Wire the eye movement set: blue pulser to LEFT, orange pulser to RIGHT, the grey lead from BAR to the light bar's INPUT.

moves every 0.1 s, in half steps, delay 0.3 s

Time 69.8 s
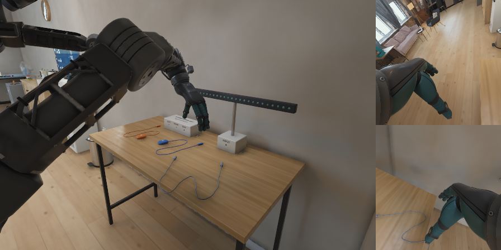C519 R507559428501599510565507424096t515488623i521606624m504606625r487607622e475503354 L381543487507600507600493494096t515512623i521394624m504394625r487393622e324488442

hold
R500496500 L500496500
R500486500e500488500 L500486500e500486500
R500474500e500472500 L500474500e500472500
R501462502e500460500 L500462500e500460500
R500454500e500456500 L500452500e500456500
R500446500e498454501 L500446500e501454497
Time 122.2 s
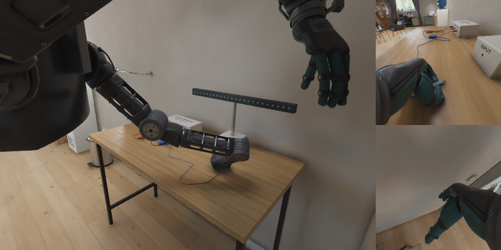C519 R569519359507599507500507400096t515488623i521606624m504606625r487607622e496463323 L541632472522588543589500454001t519464604i519441605m506457570r490460562e467568442

Lt501491496i502510496m500500497
Lt501490496i502510496m500500497r500499497
Lt501489495i502511495m500500497
hold
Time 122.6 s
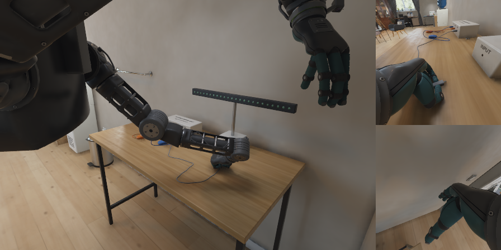C519 R569519359507599507500507400096t515488623i521606624m504606625r487607622e496463323 L541632472522588543589500454000t518464604i519441606m506457566r490460559e467568442

Lm500499498r500499499
hold
hold
L497496499m500499500r500499499
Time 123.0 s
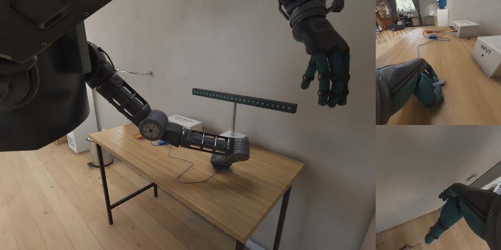C519 R569519359507599507500507400096t515488623i521606624m504606625r487607622e496463323 L541632472522588543589500454000t518464605i519441606m506456563r490458556e467568442

L498486501500502500500
L500466507500506500500t501491495i501509495
L501452521500510500500t501495498i501505498
L501462551500514500500t501497498i501504498
L499482580500518500500
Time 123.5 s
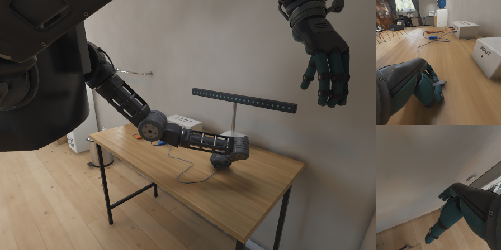C519 R569519359507599507500507400096t515488623i521606624m504606625r487607622e496463323 L541628473523588542588500453000t518464605i519441607m506455563r490457556e465570443

L503496597500522500500
L509498595502522499500t500495499i500505498
L514500578502516499500
L518500557500510500500
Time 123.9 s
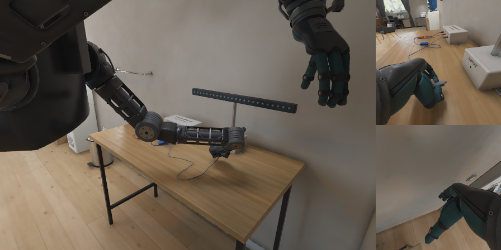C519 R569519359507599507500507400096t515488623i521606624m504606625r487607622e496463323 L541623487528588539581500442001t518464605i519442607m506455563r490457555e459573452

L520500537t501494497i501507496
L519498524t501495498i501506497
L511498510
L504500502
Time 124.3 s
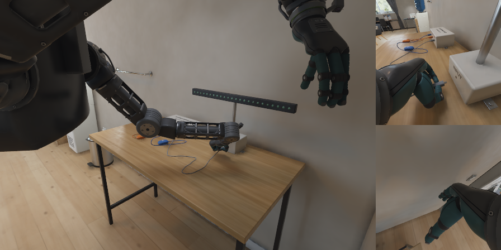C519 R569519359507599507500507400096t515488623i521606624m504606625r487607622e496463323 L545623501531588537576501435001t518464606i518441607m506455563r490457555e460571458

hold
hold
L500500504
L501500509
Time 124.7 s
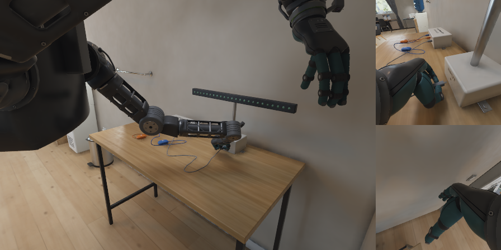C519 R569519359507599507500507400096t515488623i521606624m504606625r487607622e496463323 L546623502531588537576500435001t518464606i518441607m506455563r490457555e462569458

L500500512
L500500512
L500502507
hold
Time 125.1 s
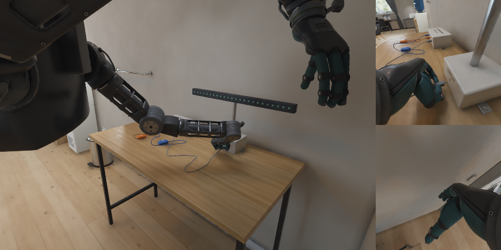C519 R569519359507599507500507400096t515488623i521606624m504606625r487607622e496463323 L547623504531588537576500435001t518464606i518441607m506455563r490457555e462569459

L500500500
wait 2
L503498501
L505496501
L507496503
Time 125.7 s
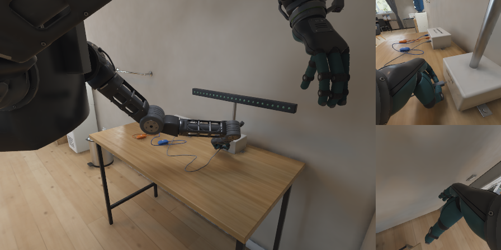C519 R569519359507599507500507400096t515488623i521606624m504606625r487607622e496463323 L547623505531588537576500435001t518464606i518441607m506455563r490457555e462569459

L508498505
L507498508
L507498508
L506500506
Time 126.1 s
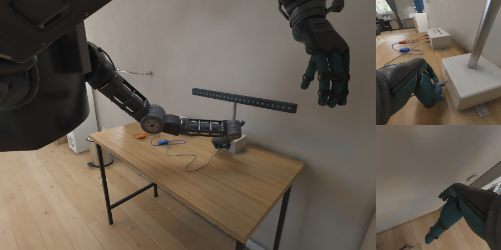C519 R569519359507599507500507400096t515488623i521606624m504606625r487607622e496463323 L548623505531588537576500435001t518464606i518441607m506455563r490457555e464568459

Lt501494497i501507496
Lt501493497i501508495
Lt502491496i502509494
L503498505t502488494i503512493
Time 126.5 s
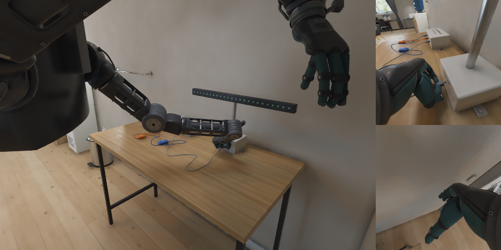C519 R569519359507599507500507400096t515488623i521606624m504606625r487607622e496463323 L548623506531588537576500435001t518464606i518441607m506455563r490457555e465567459

L505496509499498498500t503481489i504518488m500500501r500500501
L509494511499494498500t503479486i503521484
L516492511502492499500t504479486i501522483
L514494512502492499500m500500499
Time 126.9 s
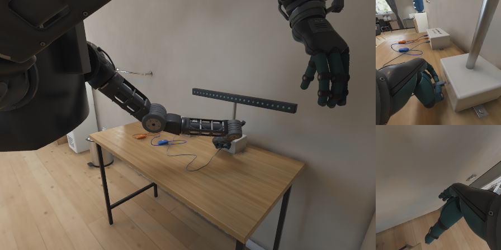C519 R569519359507599507500507400096t515488623i521606624m504606625r487607622e496463323 L548623506530588537577500436000t517463605i523441607m506455563r490457556e465567460

L514490515i505522484r500500499
L516488518
L516490518
L516490518
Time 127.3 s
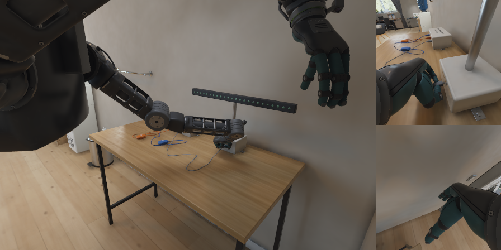C519 R569519358507599507500507400096t515488623i521606624m504606625r487607622e496463323 L549623507529588538580500440000t516463605i518441607m506455563r490457556e469563459

L513492518
L512492516
L512492516
hold
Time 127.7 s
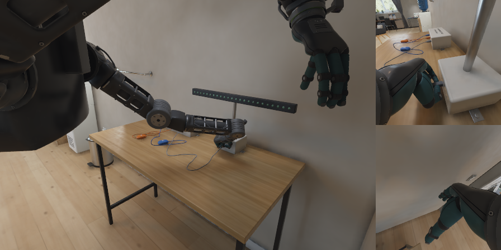C519 R569519358507599507500507400096t515488623i521606624m504606625r487607622e496463323 L550623508529588538580500440000t515462605i518441607m506455562r490457555e470562459

hold
L508494509t507480488
L502496503
L499498498500500500500
L495500496
hold
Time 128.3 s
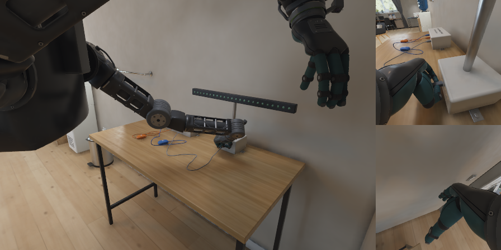C519 R569519358507599507500507400096t515488623i521606624m504606625r487607622e496463323 L550623508529588538580500440000t515462605i518441608m506455562r490457555e469563459

Lt506479486
L499500498
hold
Lt504483490i504517488
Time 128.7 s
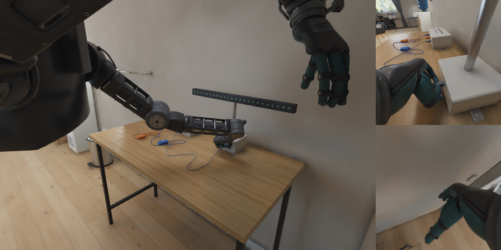C519 R569519359507599507500507400096t515488623i521606624m504606625r487607622e496463323 L549623507529588538580500439000t517463606i518442608m506455562r490457555e468564459

L500500500t501494497i501506497
L501500502t500501500i500499500
Lt500504501i500497500
Lt500506501i499495500
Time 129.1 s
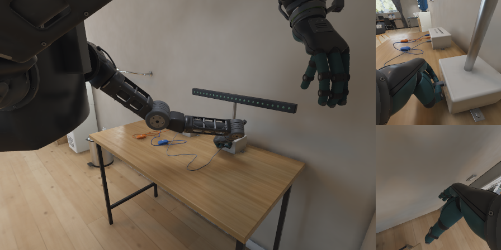C519 R569519359507599507500507400096t515488623i521606624m504606625r487607622e496463323 L549623507529588538580500440000t518463606i518442608m506455562r490457555e468563459

Lt500509502i499492500m500501505r500502505
Lt500507501m500502507r500501505
Lt500504500i500497500m500501508r500501505
L499496498t499505499i499496500m500500506r500501506
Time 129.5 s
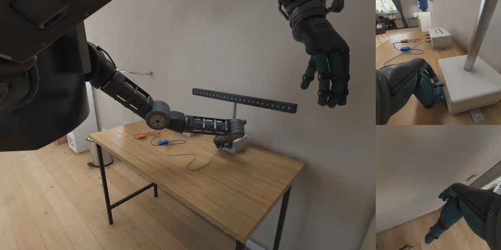C519 R569519359507599507500507400096t515488623i521606624m504606625r487607622e496463323 L550623508529588538580500440008t517469607i518436608m506455563r490458556e469563459

L493474492t498514504i498485505m500500505
L486452485502500499500t497517511i498482513r500501504e469524514
L469440468505502497500t498517513i499486512
L453438449507506496500t498510509i500493507
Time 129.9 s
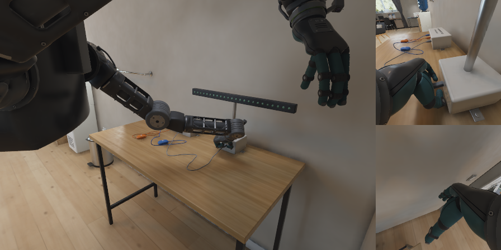C519 R569519359507599507500507400096t515488623i521606624m504606625r487607622e496463323 L549621507529588538580500440020t516478608i516428609m506456572r490460564e467564459

L440444436508508493500t500504504i500497502e423556486
L435448432509508492500e425552477
L434450430509506492500e431542479
L435452432510506494500e437540461
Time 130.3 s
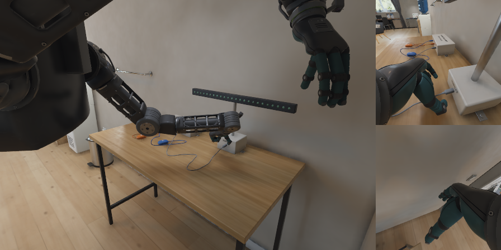C519 R569519359507599507500507400096t515488623i521606624m504606625r487607622e496463323 L540608497534585541577499437044t514494621i515413621m506457574r490460566e454575460

L446460442509504495500e447534443
L457472451507502496500t500501500e458526446
L476484475e476512468
L491494494
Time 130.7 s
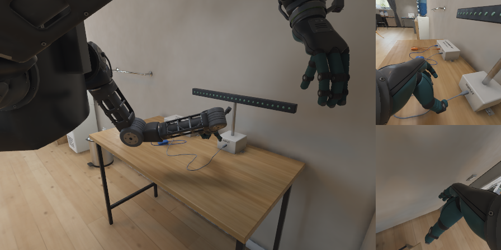C519 R569519359507599507500507400096t515488623i521606624m504606625r487607622e496463323 L527598483541580544574499433044t515494621i515412621m506457574r490460566e440583452

hold
hold
hold
hold
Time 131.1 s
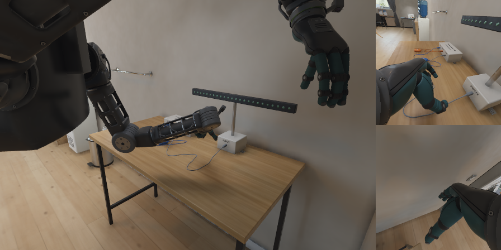C519 R569519359507599507500507400096t515488623i521606624m504606625r487607622e496463323 L524595480542579545574500433045t515494621i515412621m506457574r490460566e437585448

hold
hold
hold
hold
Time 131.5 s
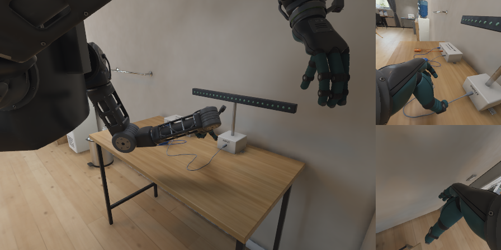C519 R569519359507599507500507400096t515488623i521606624m504606625r487607622e496463323 L524595480541579546574500433045t515494621i515412621m506457574r490460566e437585448

hold
hold
hold
hold
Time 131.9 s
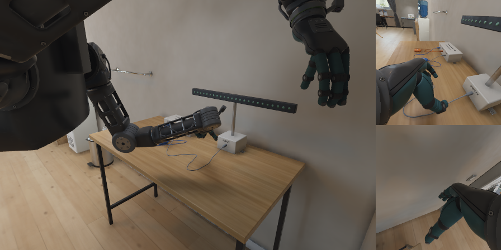C519 R569519359507599507500507400096t515488623i521606624m504606625r487607622e496463323 L524595480541579545574500433045t515494621i515412621m506457574r490460566e437585448

hold
hold
hold
hold
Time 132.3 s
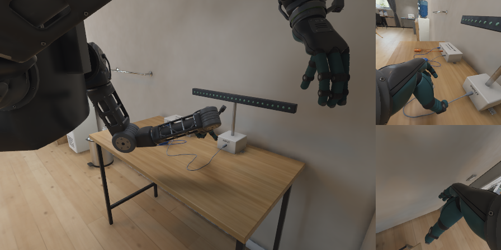C519 R569519359507599507500507400096t515488623i521606624m504606625r487607622e496463323 L524595480541579545574500433045t515494621i515412621m506457574r490460566e437585448

done
